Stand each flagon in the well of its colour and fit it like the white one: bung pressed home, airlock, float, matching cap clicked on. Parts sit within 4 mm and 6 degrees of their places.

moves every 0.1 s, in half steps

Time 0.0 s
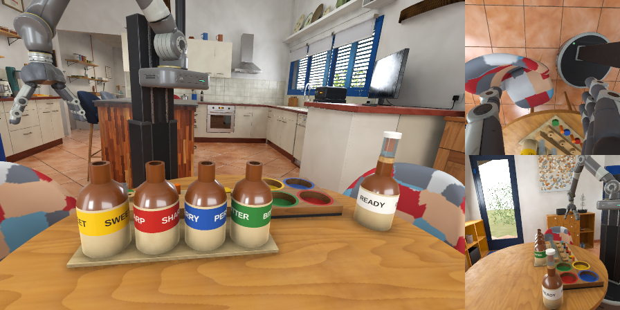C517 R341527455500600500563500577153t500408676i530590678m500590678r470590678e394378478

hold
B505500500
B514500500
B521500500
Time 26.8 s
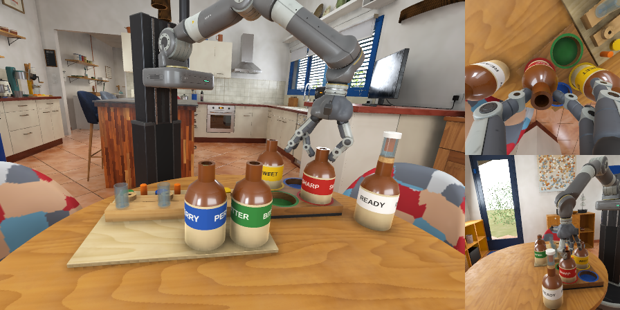C517 R570541419495600504418494556043t500466675i530600674m500532678r470600674e510421473

R498476501i500519487r500519487
R496454499t500496500i500514489r500514489
R481444486i500509493m500502500r500509493
R461446469500502500500i500506495r500506495
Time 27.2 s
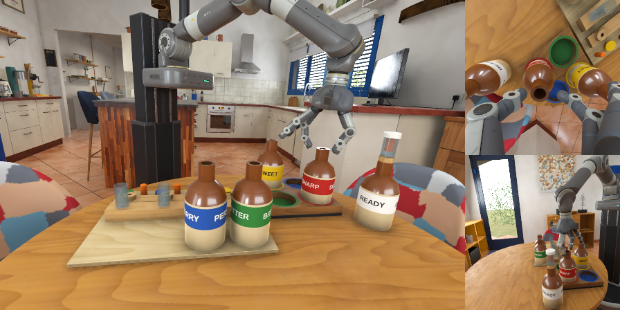C517 R568532418496600504418494556058t500458675i530621660m500539678r470621660e508415474

R436464449500504500500e462464474
R418482435
R407492428500504500500i500503497r500503497
R407496429
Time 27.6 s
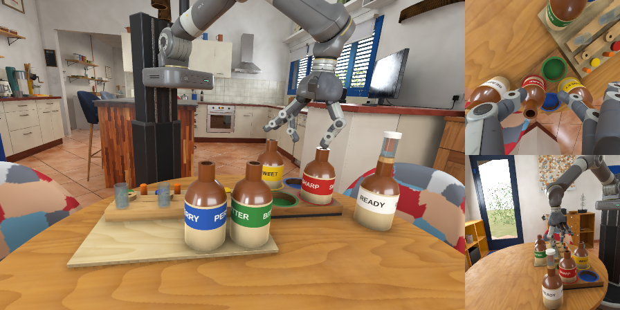C517 R551527404496600504419495559059t500458675i530621660m500539678r470621660e499409468

R409496430500504500500
R409500428500506500500
R407500428498506499500e454500461
R409500430498504499500i500504496r500504496e452504460
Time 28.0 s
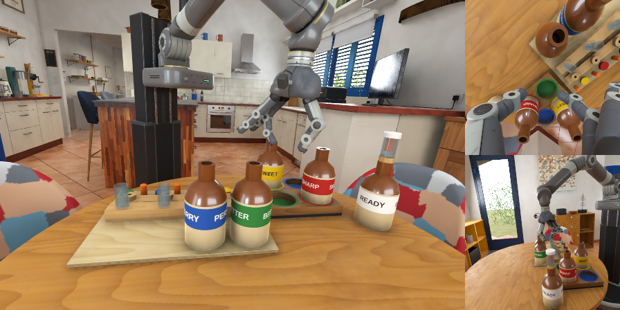C517 R530527388496600503421495562059t500458675i530622660m500539678r470622660e489408459

R414498434500504500500e457510464
R421500438
R438500451r500503497
R458500468498502499500
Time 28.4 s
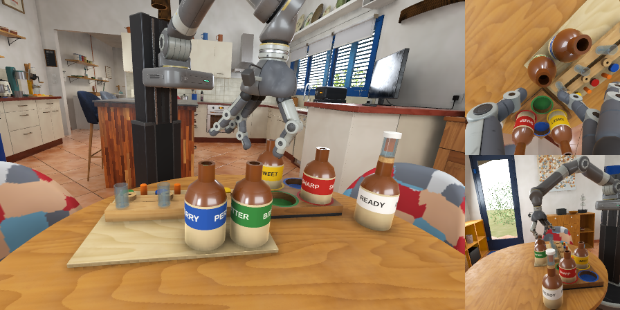C517 R514527376497600504423495563059t500458675i530622660m500540678r470622660e480411452

R479500485
hold
Rr500503497
hold
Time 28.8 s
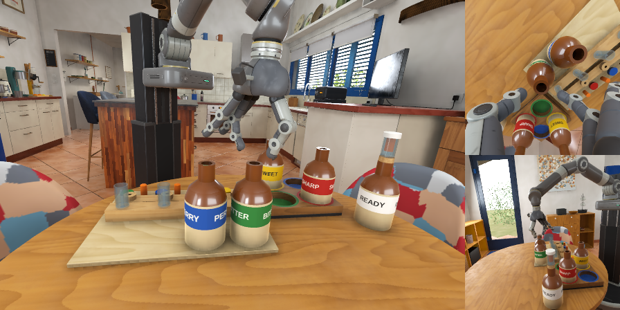C517 R510527373497600503423496564059t500458675i530622660m500540678r470621660e479411451

R500498500
Rr500503497
hold
Rr500503497
Rr500503497
Rr500503497
Rr500506494
hold
R502502501
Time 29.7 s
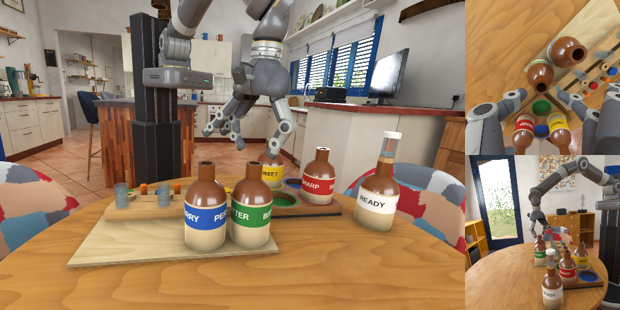C517 R510527373497600503423496564059t500458675i530622660m500540678r470618662e479411451

hold
hold
hold
R500530500t500504500i500503497m500496500
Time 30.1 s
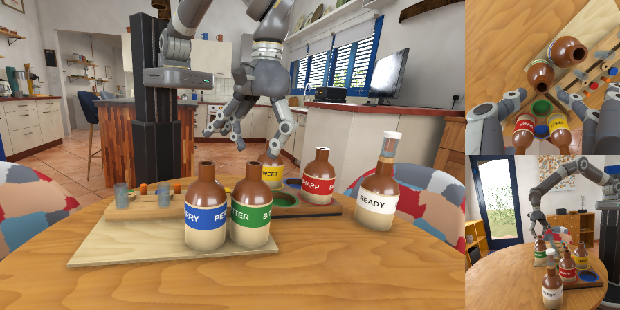C517 R511527373497600503423496564059t500458675i530622660m500539678r470619662e479411451

R502558501m500495500
R502562501t500504500
R500546500t500504500m500495500
R498528499t500504500m500495500
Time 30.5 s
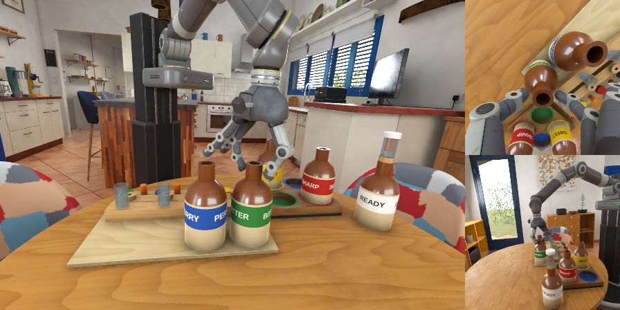C517 R511540373497600503423495564048t500462675i530621660m500534678r470619662e481418449

R500516500t500504500m500495500
Rt500504500m500495500
Rt500504500m500496500
Rt500504500m500496500
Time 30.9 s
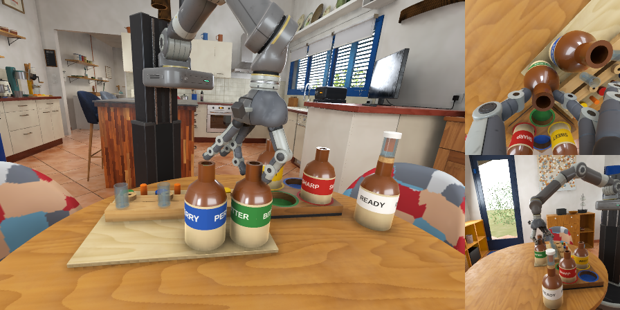C517 R511541373497600503423496564039t500467675i530621660m500529678r470619662e481420448

Rt500504500m500501500
Rt500504500m500501500
Rt500504501
Rt500504501
Rt500506498i500503497m500488496r500505495
Rt500522491i500500499m500464485r500502498
Rt500537482i500497503m500446469r500499501
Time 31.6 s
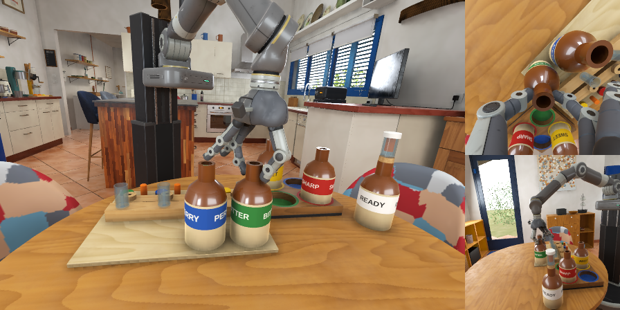C517 R511541373497600503423496564032t500472676i530619662m500527677r470618663e481419448

Rt500539480i500494505m500445466r500495504
R498498499i500494505m500446467r500494504
R496494499t500539479i500493505m500444464r500494504
R496490499r500495504
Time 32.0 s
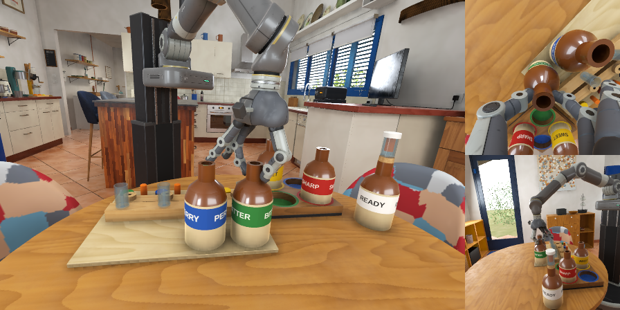C517 R511541373497600503423496564030t500473675i530612668m500526677r470611668e481419448

R498478499i500496503r500493505
R500464500i500495503
R506444502500498500500i500497502r500498501
R512432508r500502499
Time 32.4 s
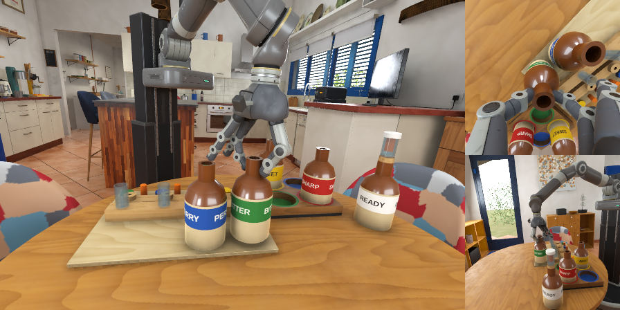C517 R511536373497600504423495563030t500473675i530606671m500526677r470605672e481416449

R523418515498498499500i500498501e500454519
R533416523499498502500e505454525
R547426531500496500500
R558442543500496500500i500498501
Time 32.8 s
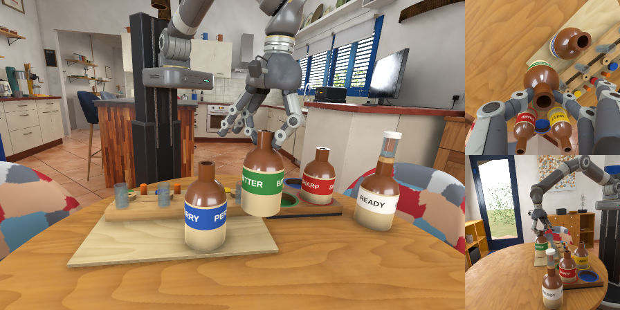C517 R519522378497600503421496562030t500473675i530604672m500526677r470606672e482407455

R565458554500496500500
R569472563500496500500i500497501
R564490572500496500500
R557504574500496500500i500497501
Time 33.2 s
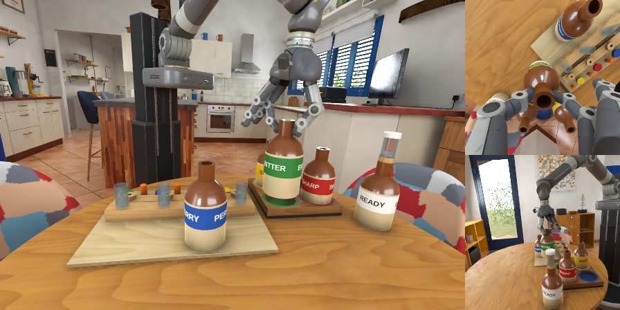C517 R533518391496600503420495559030t500473675i530601674m500526677r470606672e489402463

R542518574500496500500i500495502
R528522571500496500500
R516522564i500495502e511488518
R506520554500498500500
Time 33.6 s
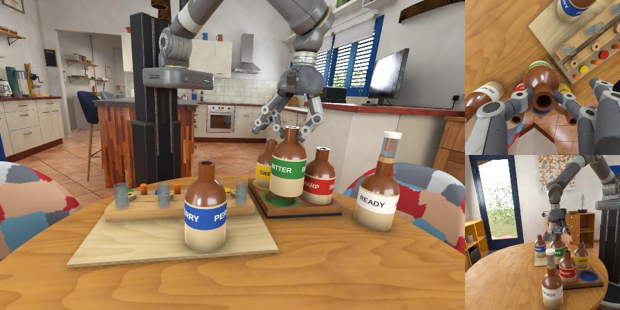C517 R541525407496600503418495557030t500473675i530596676m500526677r470606672e494400470

R498516541
R496510532
R496502520
R496496511
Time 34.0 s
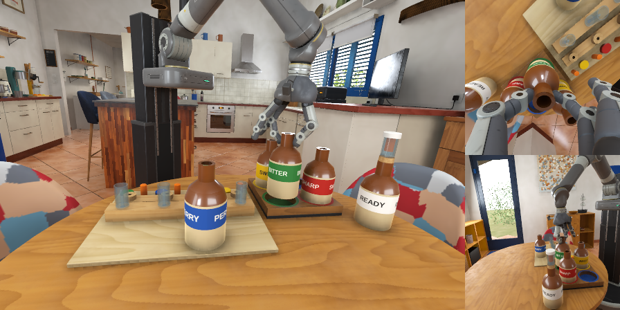C517 R540530414496600503418495557030t500473675i530594676m500526677r470606672e495398472

R498492506
hold
hold
hold
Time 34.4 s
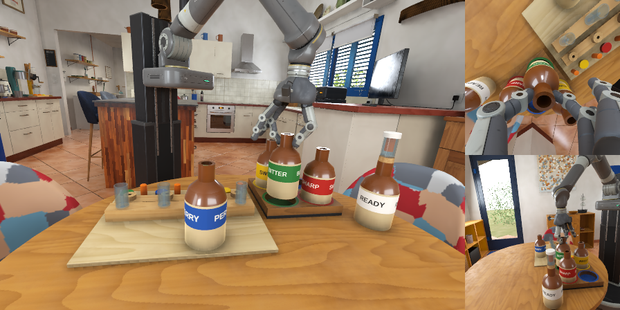C517 R540530415496600503418495557030t500473675i530594676m500526677r470606672e495398472

hold
hold
hold
R498486501
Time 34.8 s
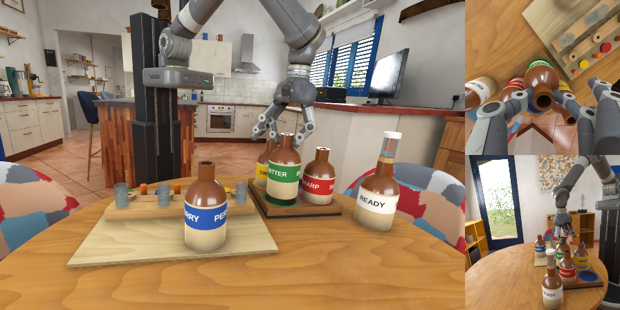C517 R540530415496600503418495557030t500473675i530594676m500526677r470606672e495398472

hold
hold
hold
R499496502
R499502504
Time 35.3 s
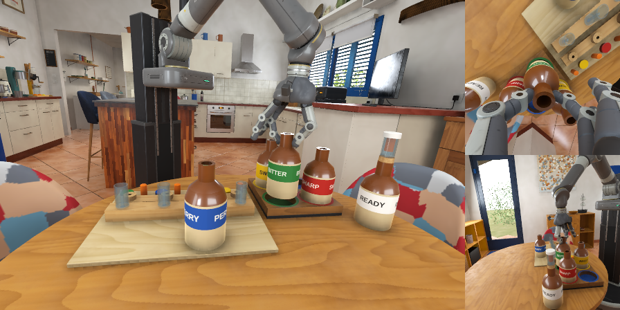C517 R540531415496600503418495557030t500473675i530594676m500526677r470606672e495398472

R501506504499500502500
R501508504
R501512504
R499516504
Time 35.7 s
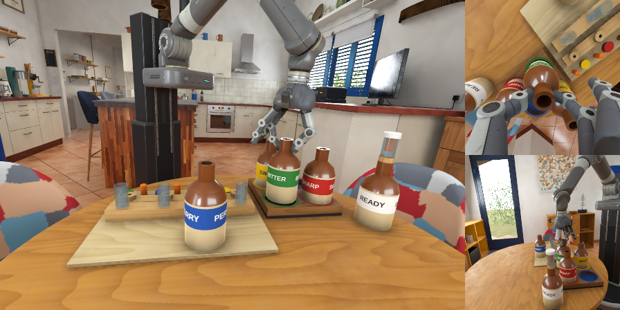C517 R540534415495600503418494557030t500473675i530594676m500526677r470606672e496401471

R499516502
R499518502
R499510502
R499502502500500500500
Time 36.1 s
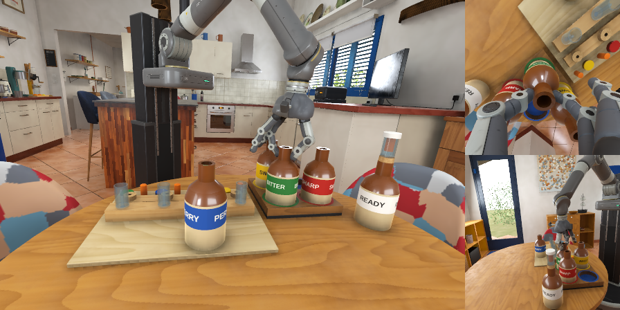C517 R541541415495600503418494557030t500473675i530594676m500526677r470606672e498404470

hold
hold
R498502501t500521492m500468486r500501499
Rt500499500m500499500r500501500
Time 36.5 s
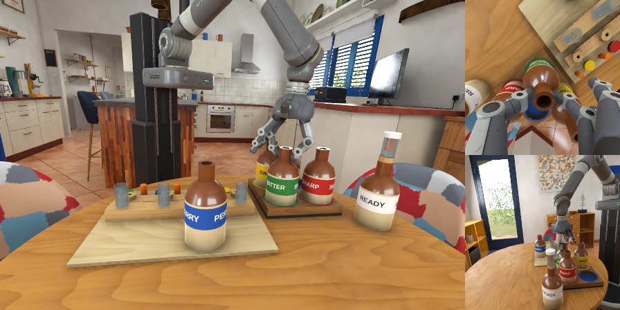C517 R541541415495600503418495557030t500473675i530594676m500526677r470606672e498405470

Rt500498500m500501500r500501500
R498500506t500498500m500503500
Rt500499499m500504500
Rt500494500i500509496m500508501r500505497
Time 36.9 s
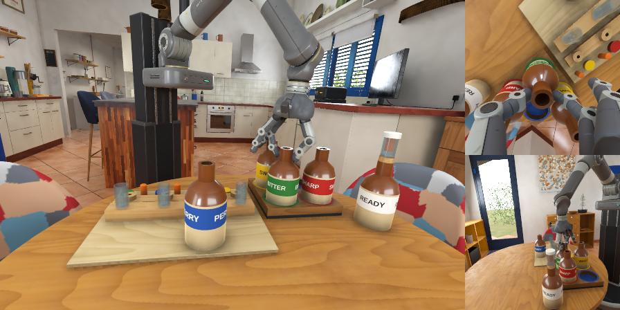C517 R541541415495600503418495557037t500468675i530594676m500528677r470606672e498405470

Rt500489500i500519490m500510501r500507495
R498498501t500488500i500520489r500513490
R498478499t500493500i500516489m500506500r500512490
R497454497t500498501i500511491m500503500r500510492
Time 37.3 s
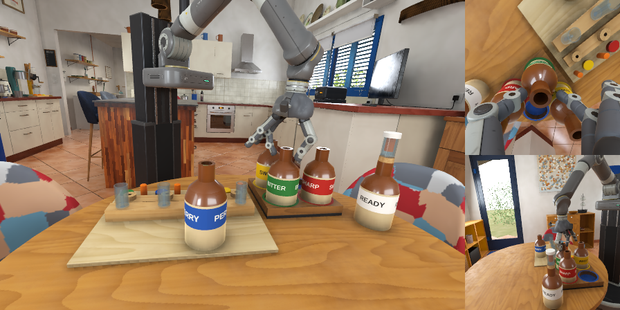C517 R540539416495600503418494557057t500458675i530616664m500538678r470617663e498403471

R483436486i500505496r500507494e474462504
R465432472i500506495
R442448451t500501500r500502498
R423472439i500505496
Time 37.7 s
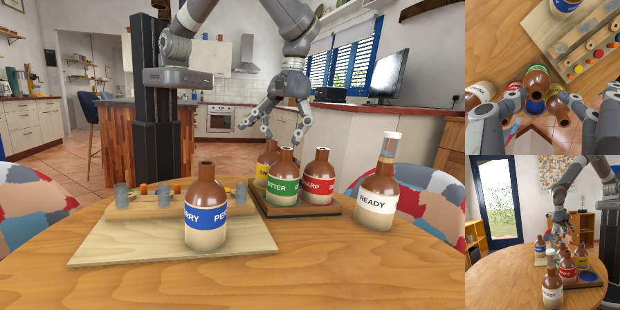C517 R533526409495600502418495557058t500458676i530619662m500539678r470624658e491395470

R413490429i500505496r500501499
R410498426i500505496
R412502427e451510456
R412504427501500498500e449512455
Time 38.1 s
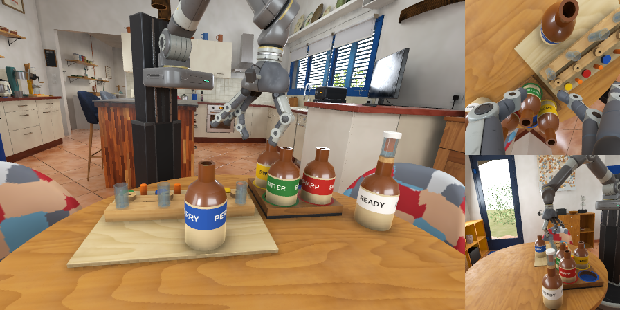C517 R513525393495600503418494557058t500458676i530624658m500539678r470625657e481396462

R410506426e454516459
R414506427498500499500e455520461
R416506432
R423506439
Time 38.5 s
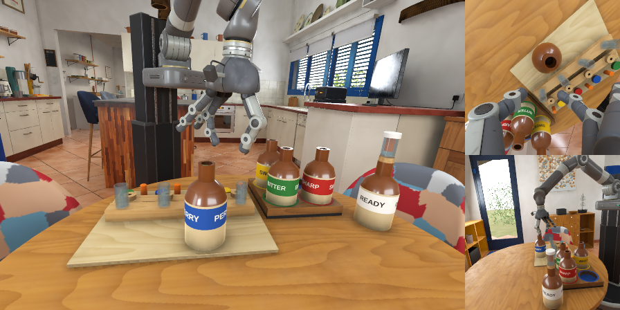C517 R493526377496600503418495556058t500458676i530625657m500539678r470625657e471401453

R441504453
R460502467
R481502486
R495500496
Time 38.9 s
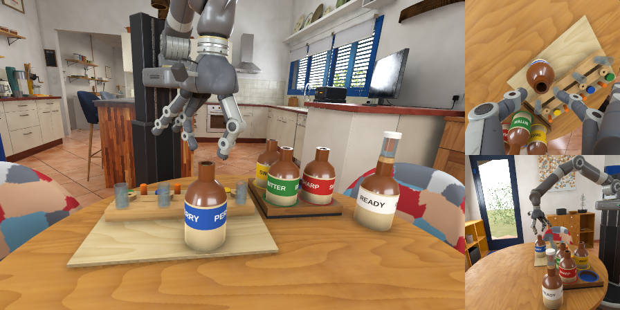C517 R484527369496600503418495557058t500458676i530625657m500539678r470625657e466405448

hold
hold
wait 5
R501500498
hold
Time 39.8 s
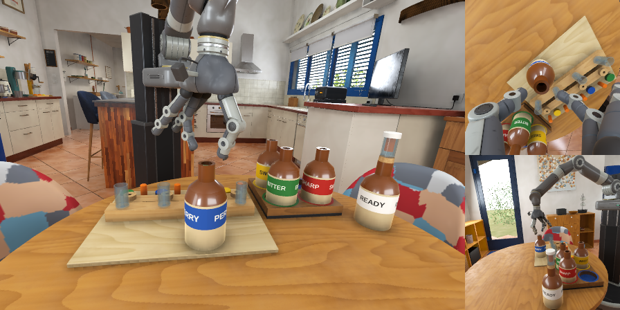C517 R484527369496600502418495557058t500458676i530625657m500539678r470625657e466405448

R500502500
hold
hold
R500528500t500504500m500496500
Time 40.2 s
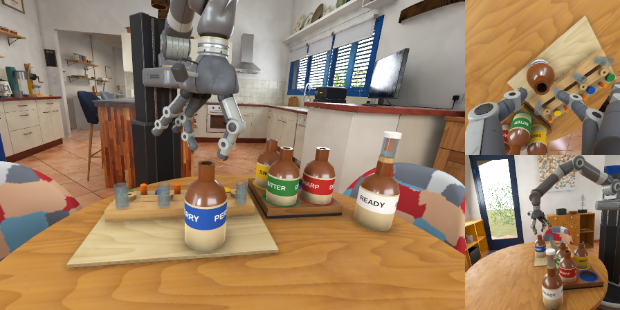C517 R484527369496600502418495557058t500458676i530625657m500539678r470625657e466405448

R500556500t500505500m500495500
R500562500t500505500m500495500
R501546498t500505500m500495500
R500528500t500505500m500495500
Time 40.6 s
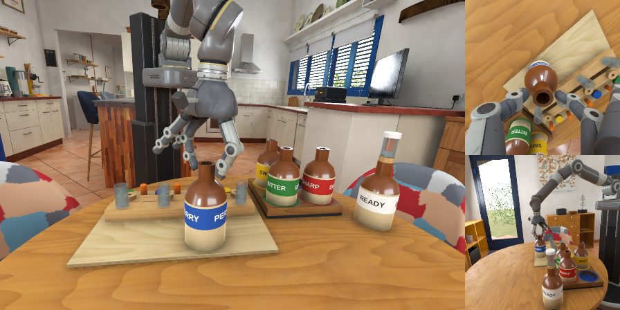C517 R484538369496600503418495557049t500462676i530625657m500535678r470625657e468412445

R499514502t500505500m500495500
R500506500t500505500m500495500
Rt500505500m500495500
Rt500505500m500495500
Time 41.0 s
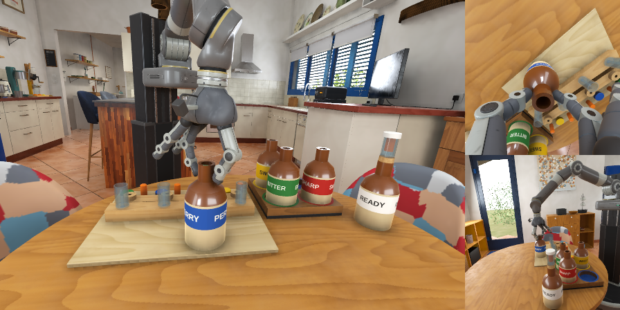C517 R484541369496600503418495557037t500469676i530625657m500529678r470625657e468413445

Rt500505500m500501500
Rt500508498i500499501m500488497r500499501
Rt500523491i500495504m500464484r500494505
Rt500537482i500493506m500445467r500493506
Rt500541478i500493506m500441461r500492506
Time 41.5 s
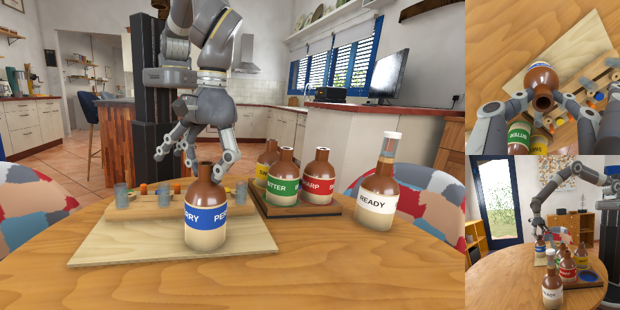C517 R484541369496600502418495556030t500472675i530620661m500526677r470619661e468413445

Rt500541478i500492506m500441461r500492506
Ri500492506r500492506
Ri500492506r500492505
Ri500492505r500492505
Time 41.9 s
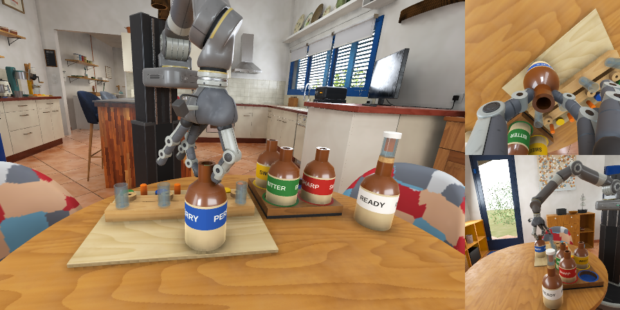C517 R484541369496600502418495557030t500473675i530611668m500526677r470609668e468413445

R499494504i500492505r500492505
R499488504r500492505
R499478502i500494503r500492505
R500464500r500492504
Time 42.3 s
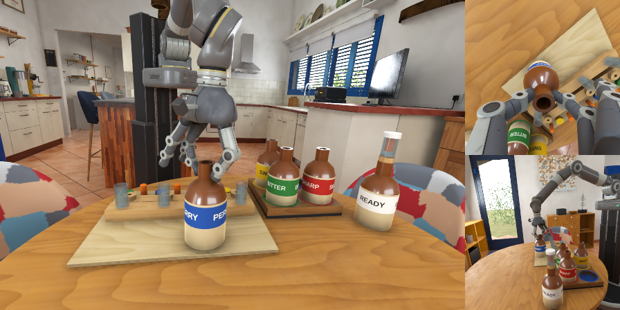C517 R484540369496600503418495557030t500473675i530602673m500526677r470600674e468413445

R502440501
R503422503i500496502e488456517
R505400506e487448521
R506390506i500496502r500499500e494446525
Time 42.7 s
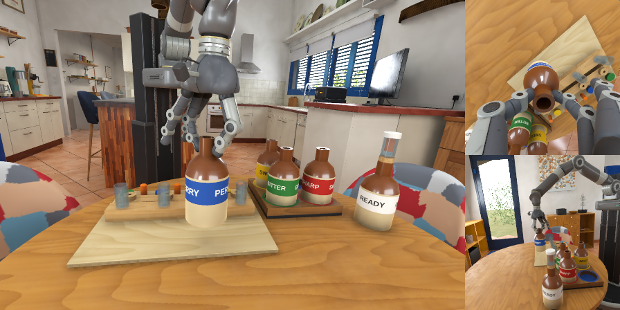C517 R485524370496600502418495557030t500473675i530598675m500526677r470596676e466404449

R514384510
R517384518
R522386524
R530390532
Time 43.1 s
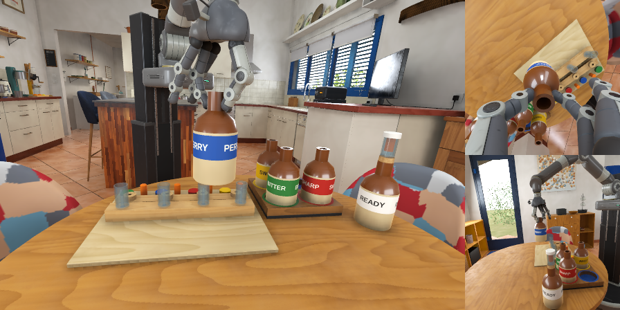C517 R489501374496600502418496557030t500473675i530596676m500526677r470595676e466391457

R542402540
R552412549
R560428558
R565442566
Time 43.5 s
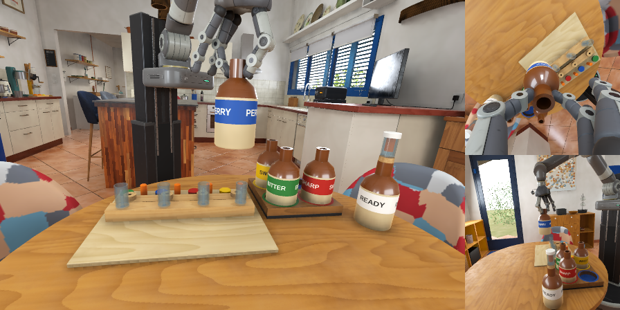C517 R501485385496600502418496557030t500473675i530596676m500526677r470595676e469381468

R572456572e512472541
R577466576
R580476579
R582482582
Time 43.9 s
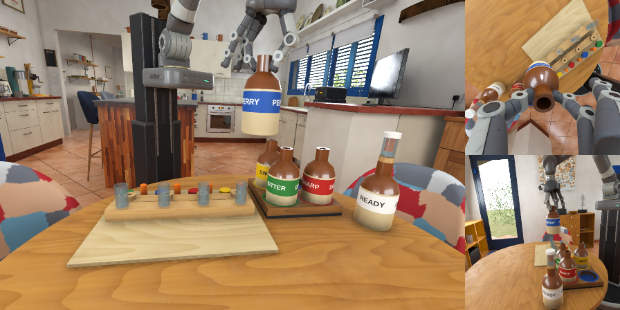C517 R518480402496600502418495557030t500473675i530596676m500526677r470595676e473376478

R584486582
R582488582
R582492582
R582494582
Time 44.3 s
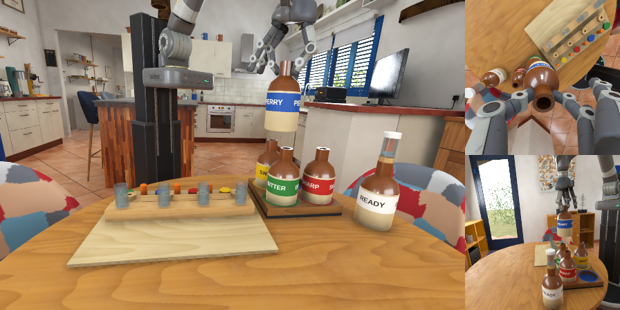C517 R537481420496600502418495557030t500473675i530596676m500526677r470595676e479374487

R580498579e525502522
R577506576501500498500
R571518570
R565530566
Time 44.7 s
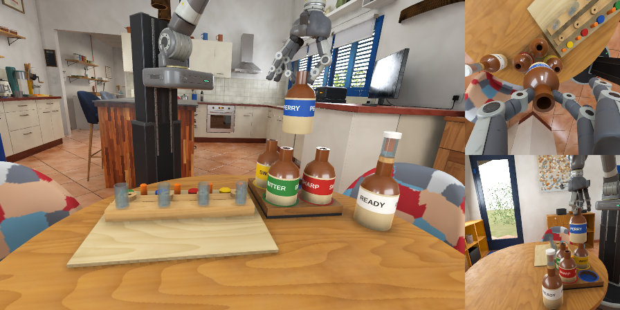C517 R554486437496600502418495557030t500473675i530596676m500526677r470595676e486376492

R556546557
R545560545
R533574535
R523582526
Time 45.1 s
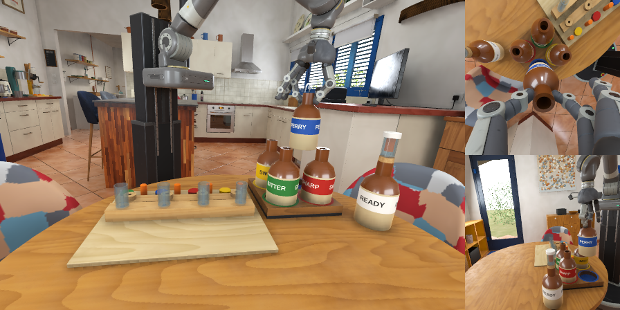C517 R564502447496600503418495557030t500473675i530596676m500526677r470595676e495382493

R514586517
R506582508e545542503
R501572502e545540512
R499558502e536534511
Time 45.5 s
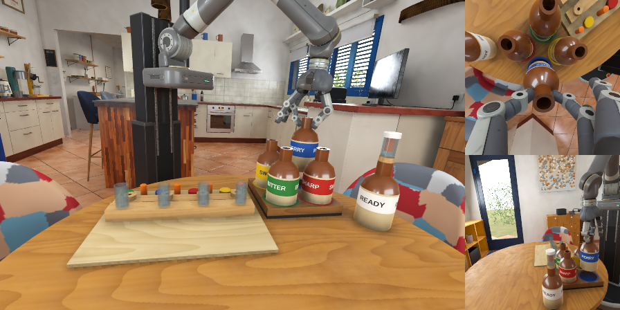C517 R566522448496600503418495557030t500473675i530596676m500526677r470595676e505392493

R498540499e527526508
R496526499e516518501
R496512499e509510499
R498502501
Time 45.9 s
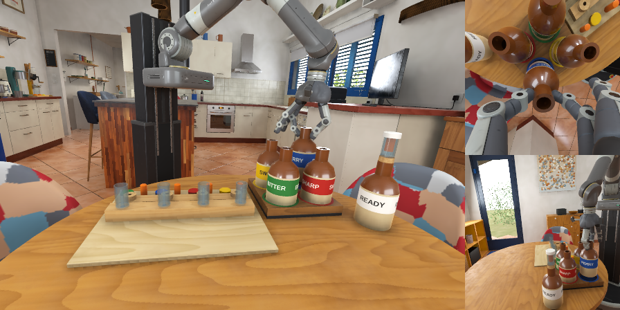C517 R566530448496600503418495557030t500473675i530596676m500526677r470595676e509398494

hold
hold
hold
R498488499
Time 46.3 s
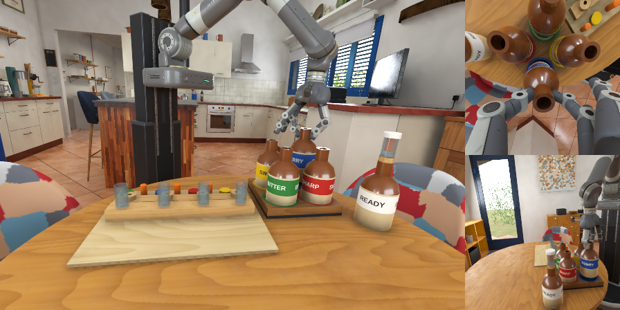C517 R566530448496600503418495557030t500473675i530596676m500526677r470595676e509398494

hold
hold
hold
hold
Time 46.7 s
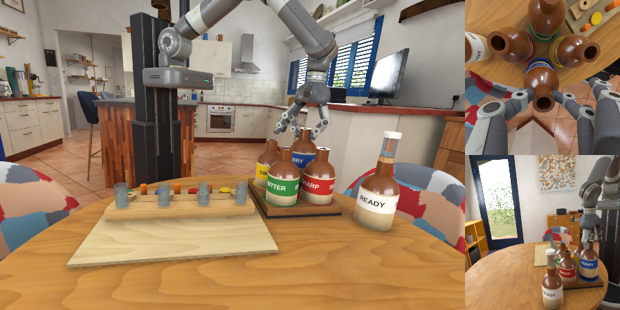C517 R566530448496600503418495557030t500473675i530596676m500526677r470595676e509398494

hold
R498486501
hold
hold
